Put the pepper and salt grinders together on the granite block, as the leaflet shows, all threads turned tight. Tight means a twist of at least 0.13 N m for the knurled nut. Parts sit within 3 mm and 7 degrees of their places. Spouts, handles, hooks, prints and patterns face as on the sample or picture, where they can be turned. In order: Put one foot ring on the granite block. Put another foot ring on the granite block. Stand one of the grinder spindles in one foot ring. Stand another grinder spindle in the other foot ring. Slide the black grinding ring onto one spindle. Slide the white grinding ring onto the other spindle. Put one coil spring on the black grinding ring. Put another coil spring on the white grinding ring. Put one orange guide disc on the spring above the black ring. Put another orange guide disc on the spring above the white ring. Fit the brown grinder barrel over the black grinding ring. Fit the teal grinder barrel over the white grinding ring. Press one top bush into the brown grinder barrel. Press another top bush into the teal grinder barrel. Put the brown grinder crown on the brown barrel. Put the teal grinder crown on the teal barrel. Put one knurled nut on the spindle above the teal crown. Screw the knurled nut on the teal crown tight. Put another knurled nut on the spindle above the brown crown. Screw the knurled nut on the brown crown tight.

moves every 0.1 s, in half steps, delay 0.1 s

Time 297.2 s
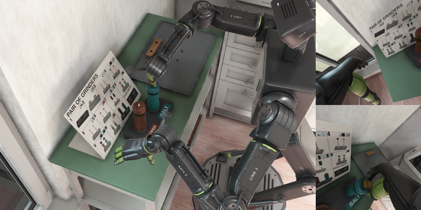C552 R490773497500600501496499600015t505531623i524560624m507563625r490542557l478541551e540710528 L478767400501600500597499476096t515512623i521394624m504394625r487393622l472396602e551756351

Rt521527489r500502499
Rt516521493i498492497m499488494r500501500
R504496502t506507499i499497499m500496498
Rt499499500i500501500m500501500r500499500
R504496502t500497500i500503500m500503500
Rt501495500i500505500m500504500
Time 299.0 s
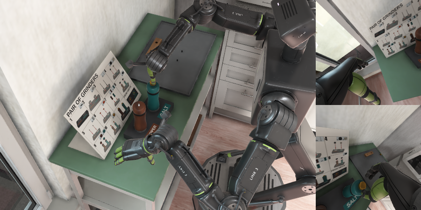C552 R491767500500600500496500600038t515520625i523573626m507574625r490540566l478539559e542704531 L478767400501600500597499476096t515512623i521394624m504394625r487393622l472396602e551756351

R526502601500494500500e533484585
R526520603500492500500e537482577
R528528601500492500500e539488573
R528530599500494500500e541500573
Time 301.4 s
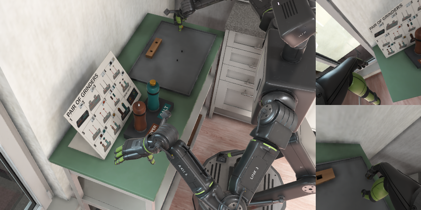C552 R525805631500600501480499598038t515520625i523573626m507574625r490540566l478539559e599724594 L478767400501600500597499476096t515512623i521394624m504394625r487393622l472396602e551756350

R520530565
R512524542
R505520518502498500500
R502512506
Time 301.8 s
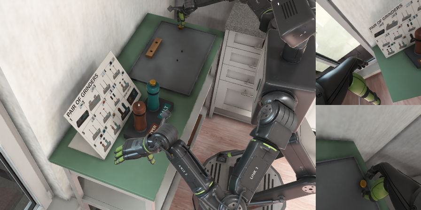C552 R529812646500600501480499598038t515520625i523573626m507574625r490540566l478539559e597728593 L478767400501600500597499476096t515512623i521394624m504394625r487393622l472396602e551756351

R502504502
R502500500
hold
hold
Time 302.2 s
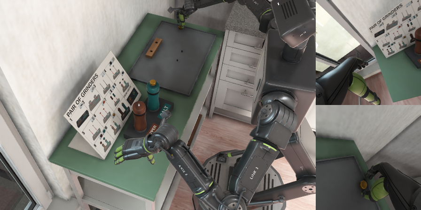C552 R530814647500600501479499598038t515520625i523573626m507574625r490540566l478539559e596729593 L478767400501600500597499476096t515512623i521394624m504394625r487393622l472396602e551756351

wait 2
R500498496
R500498494
hold
R502496498
hold
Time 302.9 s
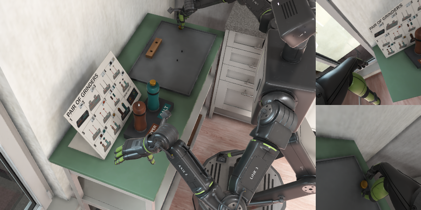C552 R529814647500600502479499598038t515520625i523573626m507574625r490540566l478539559e596729593 L478767400501600500597499476096t515512623i521394624m504394625r487393622l472396602e551756351

hold
R502506498
R502514498
R502518498
R502514500
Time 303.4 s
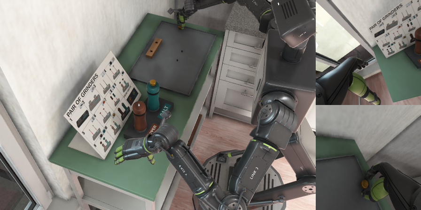C552 R529816647500600501479499598038t515520625i523573626m507574625r490540566l478539559e595730592 L478767400501600500597499476096t515512623i521394624m504394625r487393622l472396602e551756351

R502508500
hold
hold
hold
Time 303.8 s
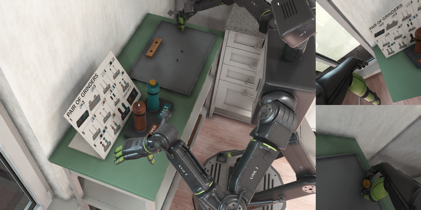C552 R529819647500600501479499598038t515520625i523573626m507574625r490540566l478539559e594731592 L478767400501600500597499476096t515512623i521394624m504394625r487393622l472396602e551756351

R502496498t500506500i500494500m500495500
R502496496
Rt500506500i500494500m500495500
Rt500505500i500495500m500495500
Rt500502500i500498500m500497500
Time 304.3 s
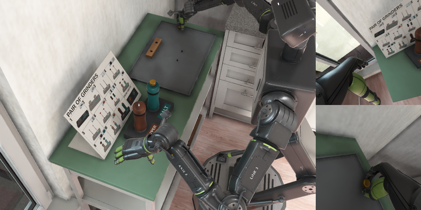C552 R529818646500600502479499598026t515527625i523567626m507568625r490540566l478539559e594731592 L478767400501600500597499476096t515512623i521394624m504394625r487393622l472396602e551756351

Rt501505499i500496499m500497499r500500499
Rt501510497i499494498m499496498r500500497l500500498
Rt501514496i499492498m499494498l501500497
Rr500500497
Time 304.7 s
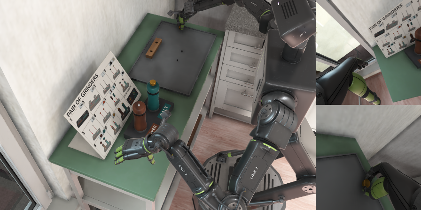C552 R529818646500600501479499598020t515530624i523564625m506565625r490540564l478539558e594731592 L478767400501600500597499476096t515512623i521394624m504394625r487393622l472396602e551756351

R502494498m500494498r500500497l501501498
R502480496m500494498r500500497l500500498
R498460490r500500497l500500498
R491444468500496500500
